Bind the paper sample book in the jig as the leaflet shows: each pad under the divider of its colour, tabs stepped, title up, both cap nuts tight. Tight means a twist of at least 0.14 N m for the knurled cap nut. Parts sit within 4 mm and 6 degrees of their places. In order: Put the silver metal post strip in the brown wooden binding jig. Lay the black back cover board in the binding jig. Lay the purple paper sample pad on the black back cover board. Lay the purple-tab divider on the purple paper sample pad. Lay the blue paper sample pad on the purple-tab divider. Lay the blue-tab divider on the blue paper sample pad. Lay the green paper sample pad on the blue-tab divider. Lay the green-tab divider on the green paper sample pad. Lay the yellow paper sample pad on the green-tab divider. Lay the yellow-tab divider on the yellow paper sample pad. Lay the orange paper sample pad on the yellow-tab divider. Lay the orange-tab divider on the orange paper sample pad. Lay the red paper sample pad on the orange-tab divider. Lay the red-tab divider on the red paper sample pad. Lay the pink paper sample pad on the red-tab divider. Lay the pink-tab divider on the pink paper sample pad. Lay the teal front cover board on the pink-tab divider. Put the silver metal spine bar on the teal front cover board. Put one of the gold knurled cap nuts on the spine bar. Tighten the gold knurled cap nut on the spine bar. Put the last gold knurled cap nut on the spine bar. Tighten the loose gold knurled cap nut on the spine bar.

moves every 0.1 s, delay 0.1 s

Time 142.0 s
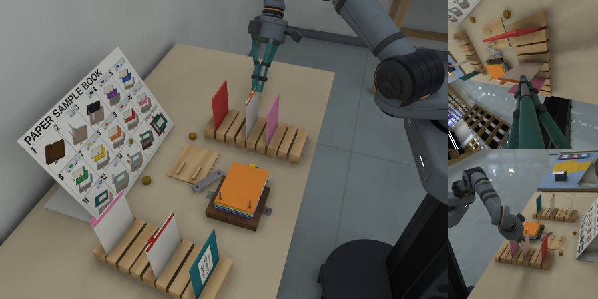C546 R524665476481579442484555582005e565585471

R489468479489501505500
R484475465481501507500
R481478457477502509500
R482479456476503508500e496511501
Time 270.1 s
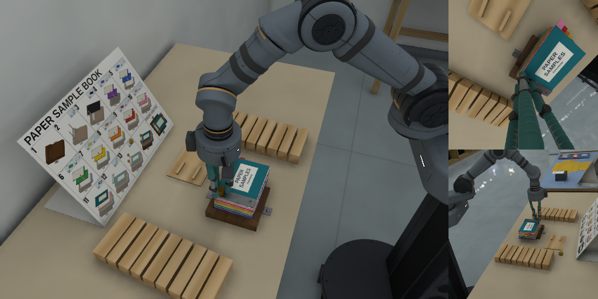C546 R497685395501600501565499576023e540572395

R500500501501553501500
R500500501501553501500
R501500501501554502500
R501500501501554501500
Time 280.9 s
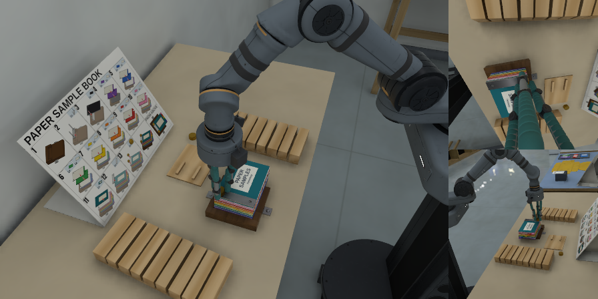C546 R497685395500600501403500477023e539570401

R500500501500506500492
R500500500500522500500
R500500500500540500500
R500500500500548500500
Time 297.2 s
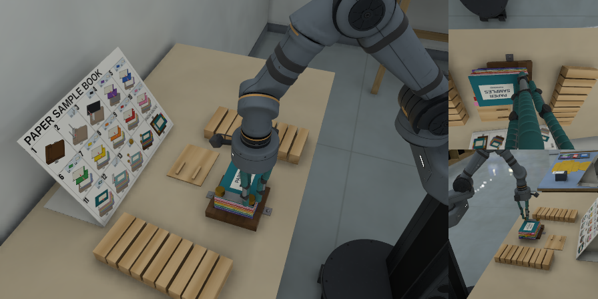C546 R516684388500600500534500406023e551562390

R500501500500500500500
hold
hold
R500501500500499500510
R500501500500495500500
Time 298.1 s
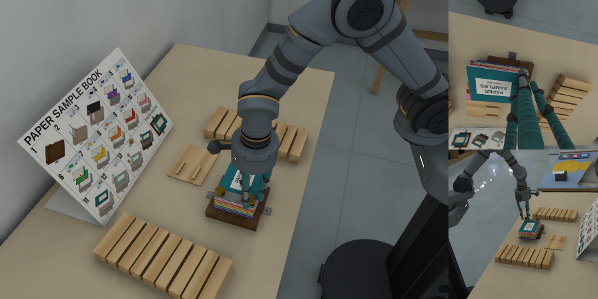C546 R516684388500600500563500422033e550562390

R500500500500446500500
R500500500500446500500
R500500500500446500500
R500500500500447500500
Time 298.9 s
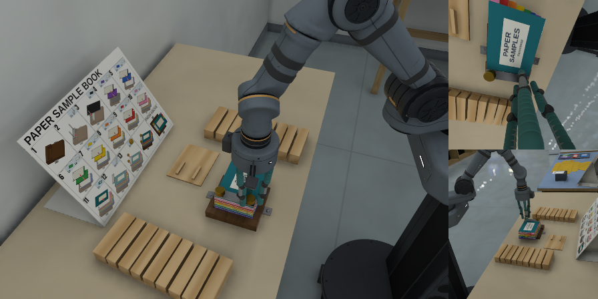C546 R516684388500600500576500565033e549561394

R500500500500447500500
R499500500500447500500
R499500500500447500500
R500500500500446500500
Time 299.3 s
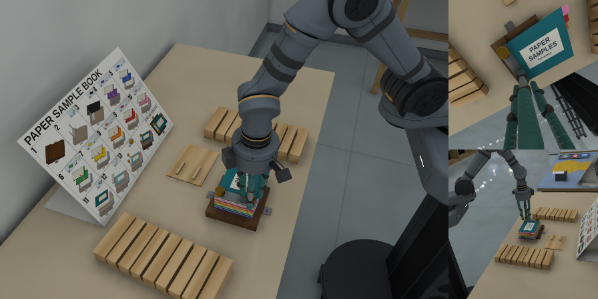C546 R516684388500600500505500600033e548561395

R501500500500446500500
R500500500500447500500
R500500500500447500500
R500500500500446500500
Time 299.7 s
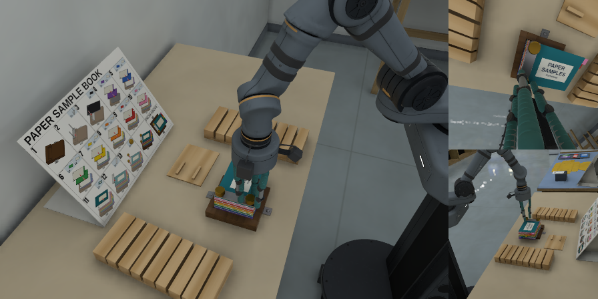C546 R516684388500600500431500573033e548562397

R500500500500446500500
R500500500500447500500
R500500500500447500500
R500500500500446500500
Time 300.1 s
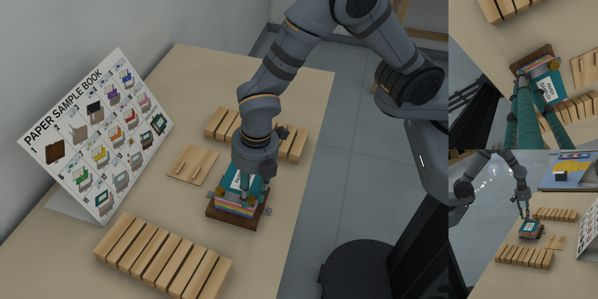C546 R516684388500600500400500501033e549562399

R500500500500446500500
R500500500500447500500
R500500500500447501500
R500500500500450501486
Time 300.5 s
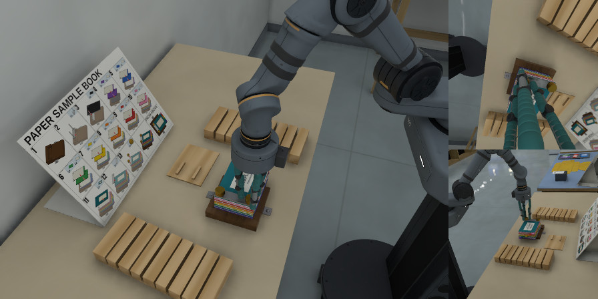C546 R516684388500600500430500428033e549563401

R500500500501467500500
R500500500501486500500
R500500499500496500500
R500500500
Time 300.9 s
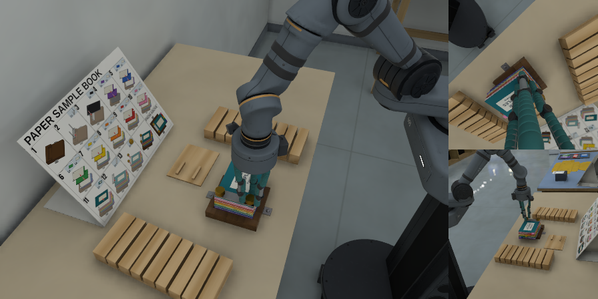C546 R516684388500600500474500403025e550563401

hold
R500500500500501500494
hold
hold
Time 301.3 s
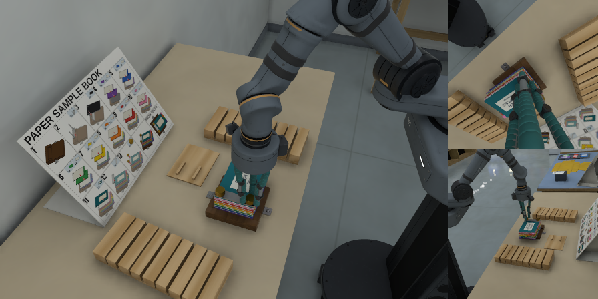C546 R516684388500600500474500403023e549563401

R500500500500501500500
R500500500500505500500
R500500500499524500500
R500500500499543500500
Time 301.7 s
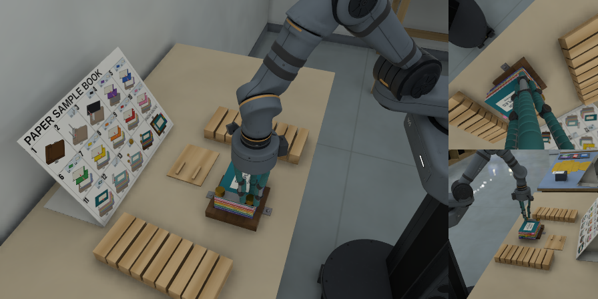C546 R516684388500600500471500404023e549563401

R500500500500552499500
R500500500500553499500
R500500500499553500500
R500500500499554500500
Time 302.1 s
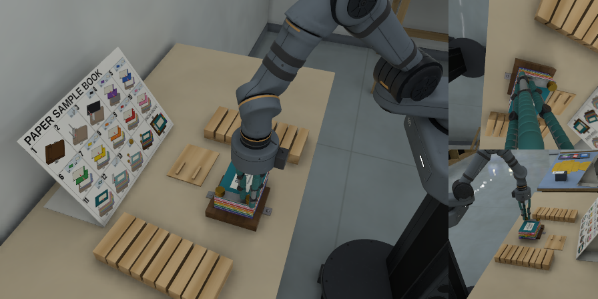C546 R516684388500600500415500447023e549563400

R500500500499554499500
R500500500500553499500
R500500500500554500500
R500500500499554500500
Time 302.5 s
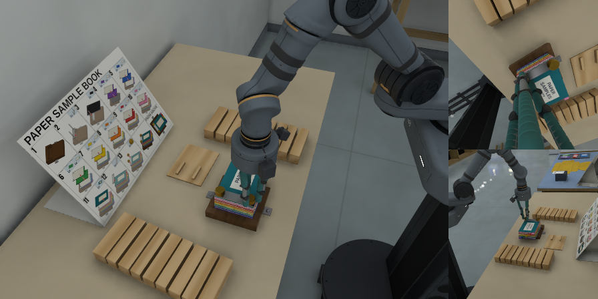C546 R516684388500600500403500524023e548562399

R500500500499554500500
R500500500499553500500
R500500500500553500500
R500500500500554500500
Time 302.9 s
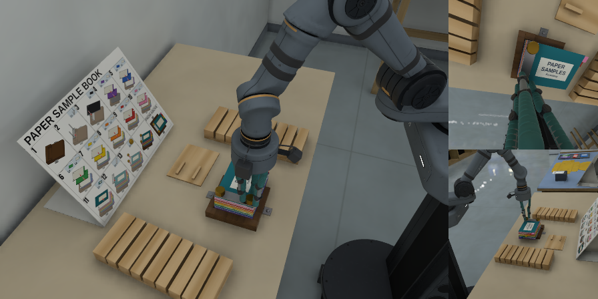C546 R516684388500600500450501587023e548562398

R500500500500554500500
R500500500499554500500
R500500500500553500500
R500500500500553500500
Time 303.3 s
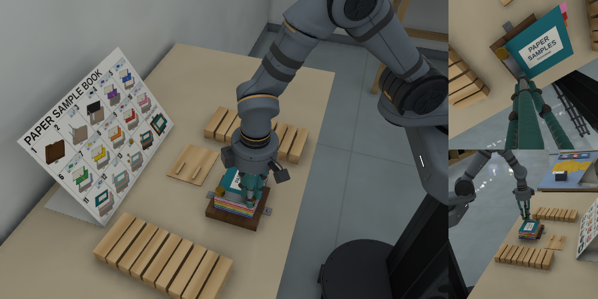C546 R516684388501600499529500596023e548562396

R500500500500553500500
R500500500500554500500
R500500501500554500500
R500500501500553500500
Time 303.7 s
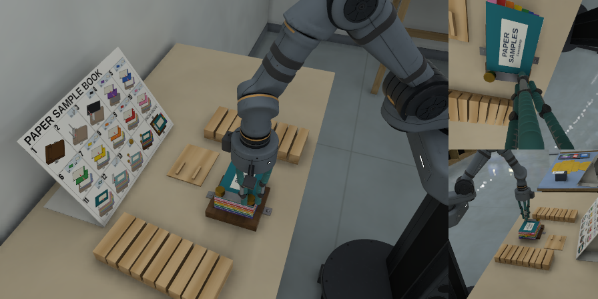C546 R516684388501600499589500546023e548562394

R500500500500553500500
R500500500501554500500
R500500500501554500500
R500500501500553500500
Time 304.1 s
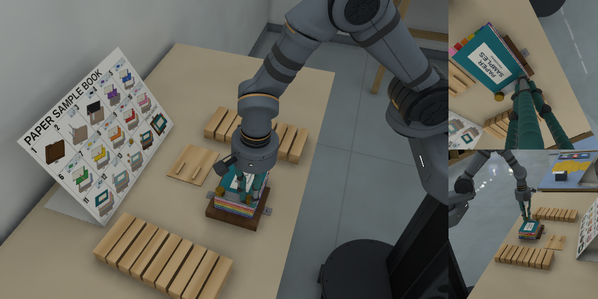C546 R516684388500600499595500468023e549562392

R500500501500554500500
R500500501500550500510
R500500500501530500500
R500500500501506500500
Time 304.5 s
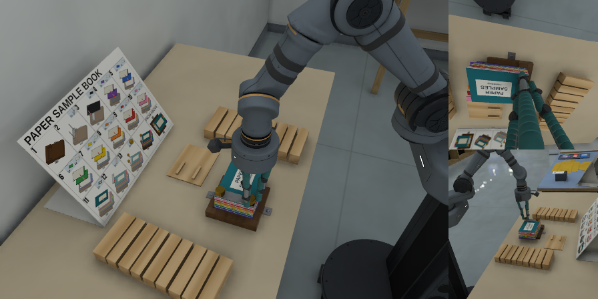C546 R516684388500600499544499410026e550562391

R500500500500479500500
R500500500500457500500
R500500500500448500500
R500500500500446500500
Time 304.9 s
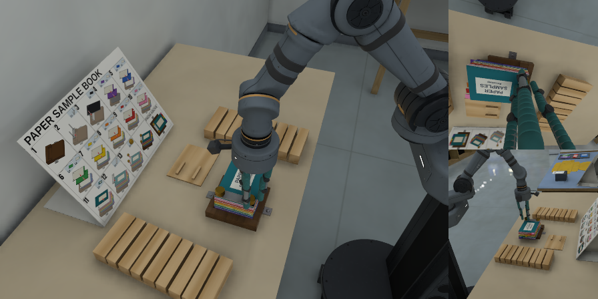C546 R516684388500600499564500423033e550562391

R500500500500446500500
R500500500500447500500
R500500500500447500500
R500500500500447500500
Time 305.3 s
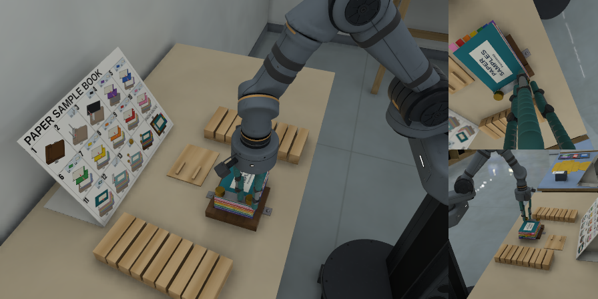C546 R516684388500600500600500493033e549562393

R500500500500447500500
R500500500500447500500
R500500500500446500500
R500500500500446500500
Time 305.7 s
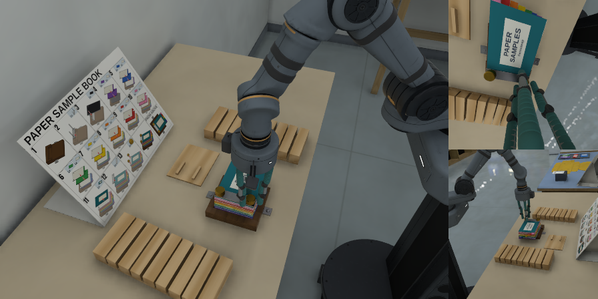C546 R516684388500600500575500567033e548562394

R500500500499447500500
R500500500499447500500
R500500500500447500500
R500500500500447500500
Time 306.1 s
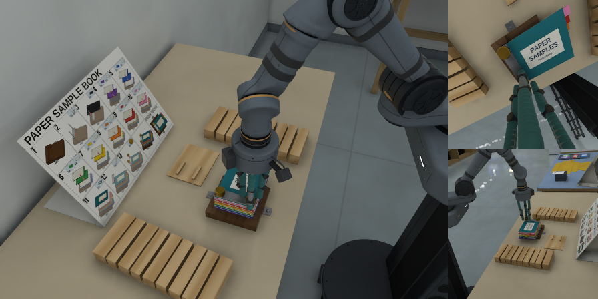C546 R516684388500600499503501600033e548562396

R500500500500447500500
R500500500500446500500
R500500500500446500500
R500500500500447500500
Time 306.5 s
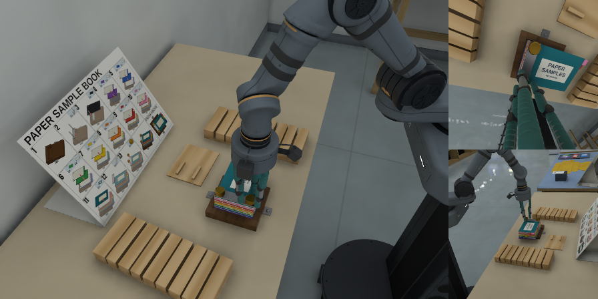C546 R516684388500600500430500572033e548562398

R500500500500447500500
R500500500500446500500
R500501500500446500500
R500500500500447500500
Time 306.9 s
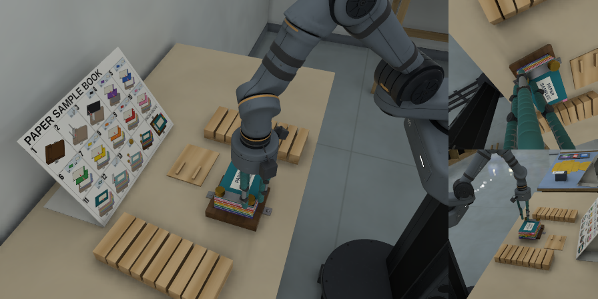C546 R516684388500600500400500499033e549563399

R500500500500447501500
R500500500500447501500
R500500500500447500500
R499500500500450500485
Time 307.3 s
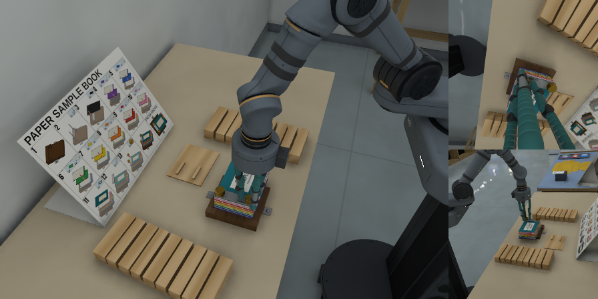C546 R516684388500600500431500428033e549563401

R500500500500467500500
R500500500500485500500
hold
R500500500
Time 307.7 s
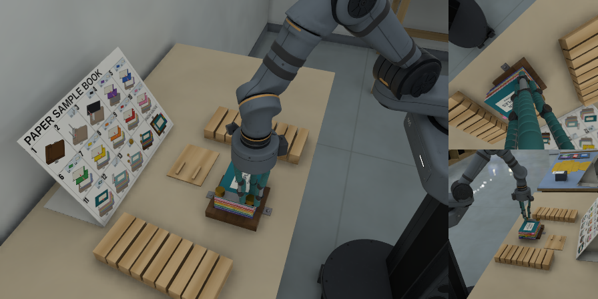C546 R516684388500600500475500403024e549564402

hold
R500500500500500500493
R500500500500500500504
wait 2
R500500500500501500500
R500500500500506500500
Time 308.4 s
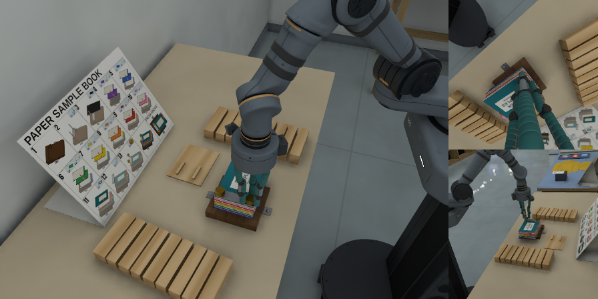C546 R516684388500600500475500403024e549564402

R500500500500524500500
R500500500500543500500
R500500500500552500500
R500500500500554499500
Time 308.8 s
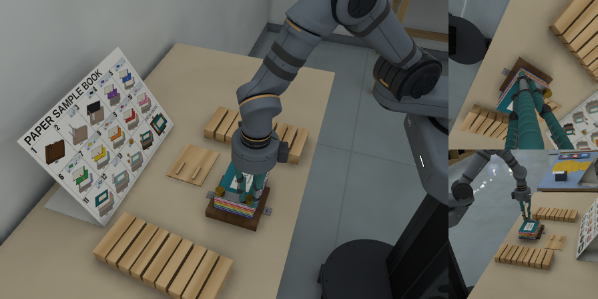C546 R516684388500600500436500423024e549563401

R500500500499554499500
R500500500500554500500
R500500500500554500500
R500500500499554500500
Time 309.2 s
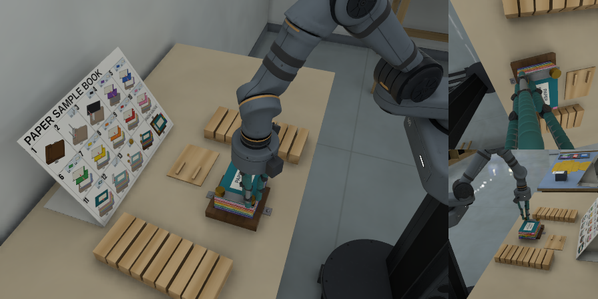C546 R516684388500600500400500494024e549563400

R500500500499554500500
R500500500499554500500
R500500500500554500500
R500500500500554500500
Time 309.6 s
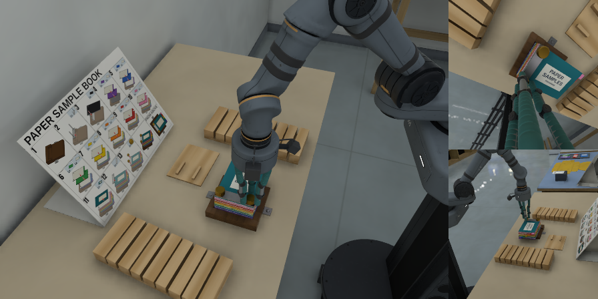C546 R516684388500600500427500568024e548562399

R500500500499554500500
R500500500499553500500
R500500500499553500500
R500500500500554500500
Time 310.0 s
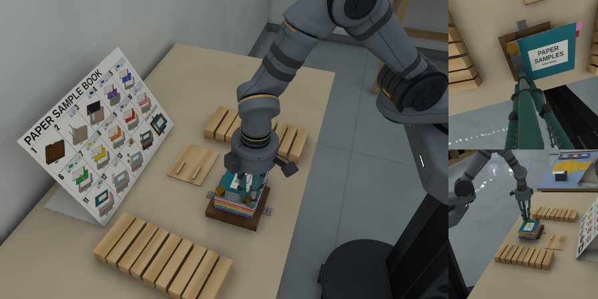C546 R516684388500600500498501600024e548562397

R500500500500554500500
R500500500500554500500
R500500500500554500500
R500500500500554500500
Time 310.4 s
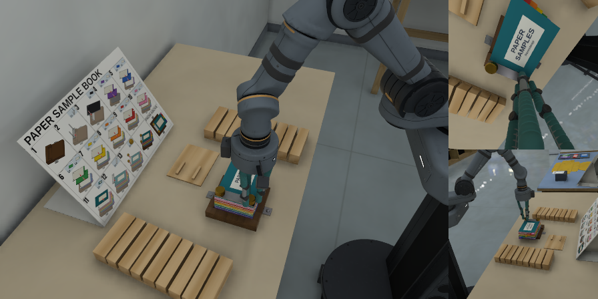C546 R516684388501600499572500570024e548562395

R500500500500554501500
R500500500500553501500
R500500500500553500500
R500500501500554499500
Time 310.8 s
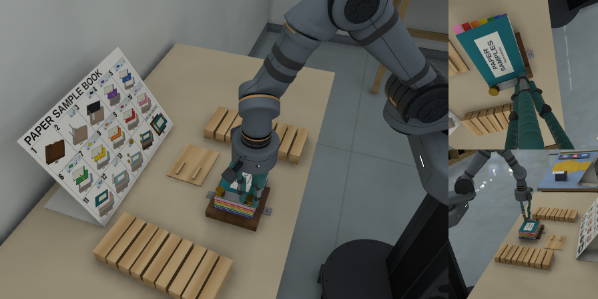C546 R516684388500600499600500497023e549562394

R500500500500554500500
R500500500500554500500
R500500500500554500500
R500500500500550499510
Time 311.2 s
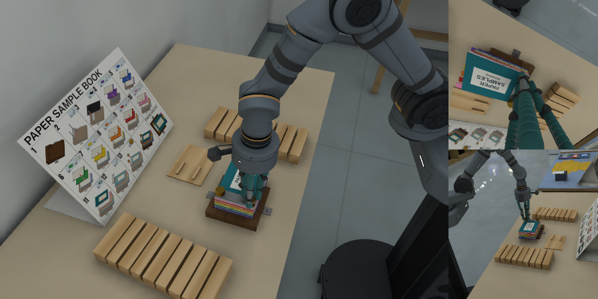C546 R516684388500600499566500425023e550562392

R500500500500530499500
R500500501500506500500
R500500501500479501500
R500500500500457501500
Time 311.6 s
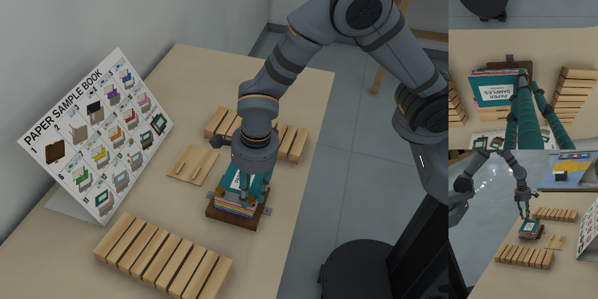C546 R516684388500600499540499408034e550562391

R500500499501448500500
R500500500501447500500
R500500500500446500500
R500500500500446500500
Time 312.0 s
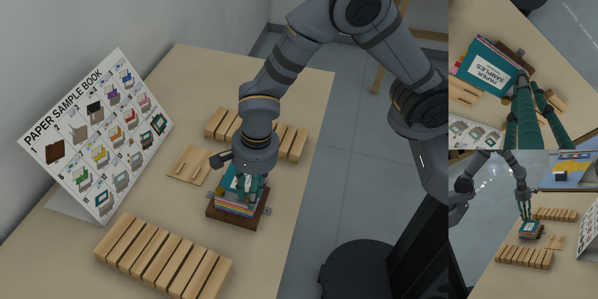C546 R516684388500600500592500462034e549562392

R500500500500447500500
R500500500500447500500
R500500500500447500500
R500500500500446500500
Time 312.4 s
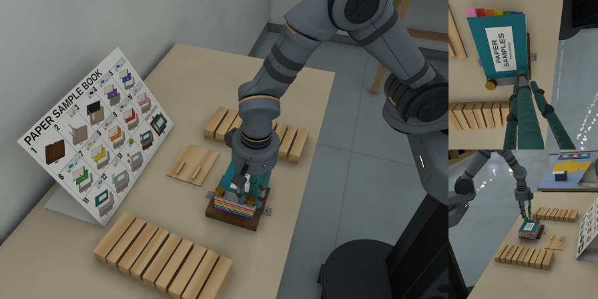C546 R516684388500600500592500540034e549562394

R500500500500446500500
R500500500500447500500
R500500500500447500500
R500500500500447500500
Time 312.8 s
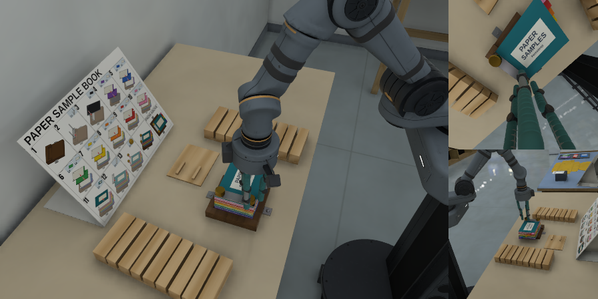C546 R516684388500600500534500594034e548562395

R499500500500447500500
R499500500500447500500
R500500500500446500500
R501500500500446500500
